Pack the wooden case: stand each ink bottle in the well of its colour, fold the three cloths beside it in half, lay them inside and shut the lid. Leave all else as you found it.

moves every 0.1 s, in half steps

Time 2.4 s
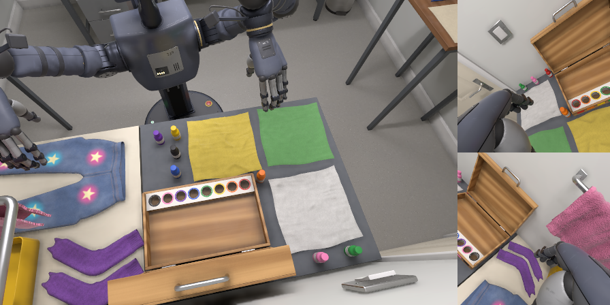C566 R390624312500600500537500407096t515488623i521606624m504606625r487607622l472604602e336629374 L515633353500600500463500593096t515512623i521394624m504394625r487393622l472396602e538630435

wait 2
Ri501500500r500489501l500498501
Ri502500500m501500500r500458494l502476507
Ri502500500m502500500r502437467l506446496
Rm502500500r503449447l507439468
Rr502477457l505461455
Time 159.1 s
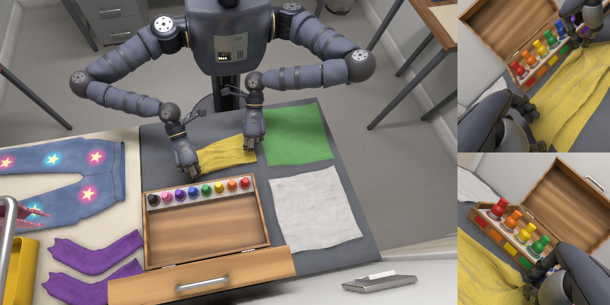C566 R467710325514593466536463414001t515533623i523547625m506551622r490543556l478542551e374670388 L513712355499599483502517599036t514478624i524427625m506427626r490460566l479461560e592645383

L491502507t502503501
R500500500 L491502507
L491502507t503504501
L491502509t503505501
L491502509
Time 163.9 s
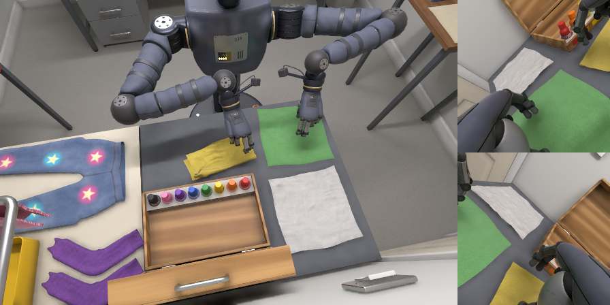C566 R508700350505599487538486409057t515510624i524582625m506583625r490541566l479539559e420662358 L560699367500600500503500600057t515489624i524417625m506417626r490460566l479461560e631650435

R562502536509500505500e583494484 L565504510
R562502536510500503500 L563506510
R562504534510500503500 L559510509
R557508529510500503500 L551514508
R544518523508500503500 L539522507
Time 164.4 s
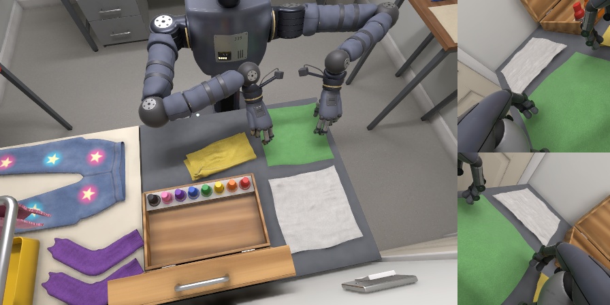C566 R527701361501600497538497408057t515510624i524582625m506583625r490541566l479539559e441662355 L578702370500600500503500600057t515489624i524417625m506417626r490460566l479461560e634658454

R530526518e538506503 L528528505
R519532512502500500500 L516532502
R509534505 L508534501
R504534502502500500500 L502532500
R500530500 L500526500
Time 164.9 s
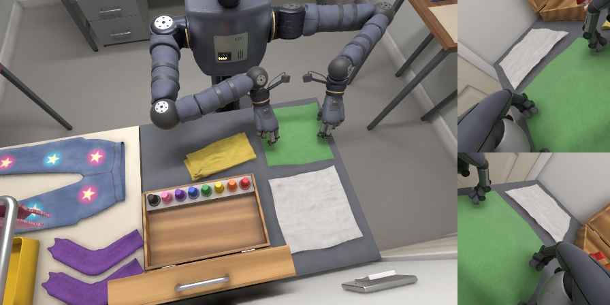C566 R532710364500600500538500408057t515510624i524582625m506583625r490541566l479539559e447666355 L582710371500600500503500600057t515489624i524417625m506417626r490460566l479461560e634661458

R500522500 L500518500
R500514500 L500512500
L500506500
hold
hold
Rt500506500i500495500m500495500 Lt500494500i500505500m500505500
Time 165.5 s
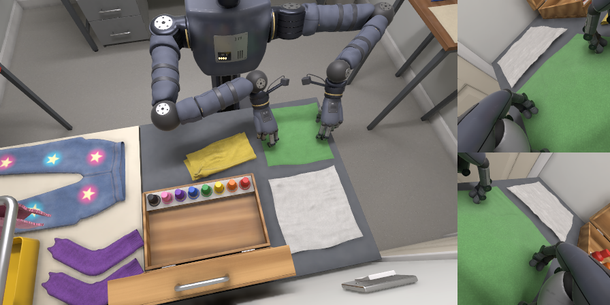C566 R532713364500600500538500408057t515510624i524582625m506583625r490541566l479539559e447668356 L582713370500600499503501600057t515489624i524417625m506417625r490460566l479461560e634662458

hold
Ri500495500 Li500505500
Rt500505500i500495500m500495500 Lt500495500i500505500m500505500
Rm500495500 Li500505500m500505500
Rt500504500i500496500m500495500 Li500505500m500505500
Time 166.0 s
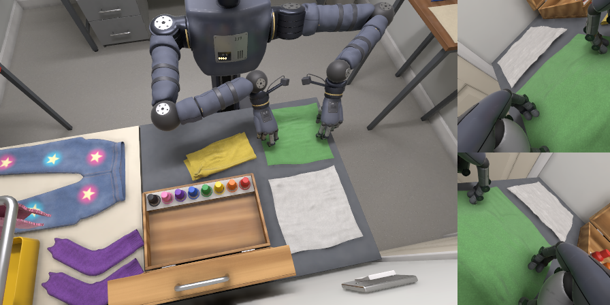C566 R532713364500600500538500408046t515517624i524575625m506580625r490541566l479539559e447668356 L582713370500600499503501600047t515485625i524425625m506421626r490460566l479461560e634662458

Rt500504500i500496500m500495500 Lt500495500i500505500m500505500
Ri500496500m500495500 Li500505500m500506500
Rt500504500i500496500m500495500 Lt500495500i500505500
Rt500504500i500496500m500494500 Lt500495500i500505500m500506500
Rt500504500i500496500 Lt500494499i500505500m500506499
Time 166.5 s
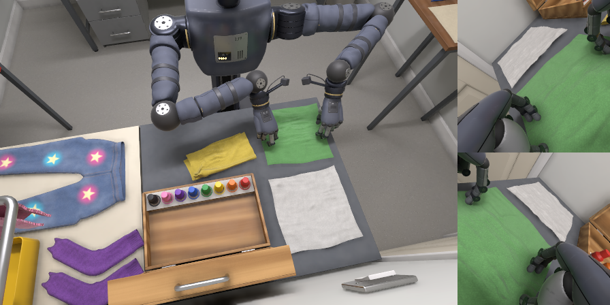C566 R532713363500600500538500408038t515520624i524569625m506578626r490541566l479539559e447668356 L582713370500600499503501600038t515482625i524432625m507424626r490460566l479461560e634662458

Rt500504500i500496500m500499499 L500504502t500494499i500505500m500503499
Rt500504500i500496500 Lt500495500i500505500m500501499
Rt500504500i500496500 Lt500496500i500506500
Rt500504500i500496500 Lt500496500i500507499
Rt500505500i500496500 Lt500496500i500502499
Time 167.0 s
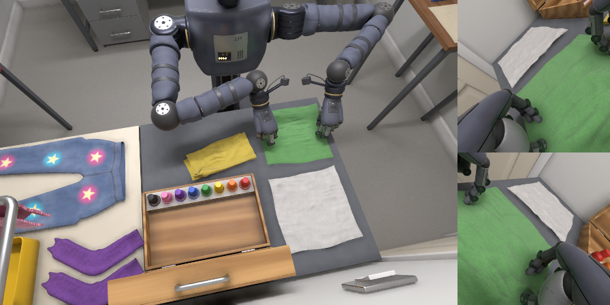C566 R532713364500600500538500408030t515524625i524562625m506576625r490541566l479539559e447668356 L583713370500600499502501600027t515474624i524438626m507427625r490460566l479461560e634662458

Rt500505500i500496501 Lt500496500
Rt500506499i500496500 L500502502502500500500t500496500
Rt500507499i500495500 Lt500495500
Ri500493499
Lt500495500
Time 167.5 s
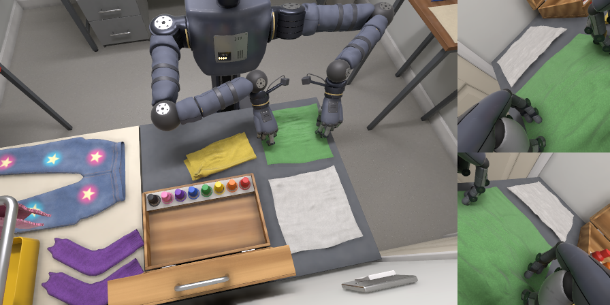C566 R532713364500600500538500408024t515528625i524557626m506576625r490541566l479539559e447668356 L582713371500600500502500600024t515471625i524438625m507426625r490460566l479461560e634662458

Rt500504500i499494500 Lt500494499
Rt500504500i499495500 Lt500493499
Rt500505500i499495499 Lt500493499
Rt500506499i500495498 Lt500499499
Rt500507499i500497499 Lt501495499i499502500m500502500r500500499l500500499
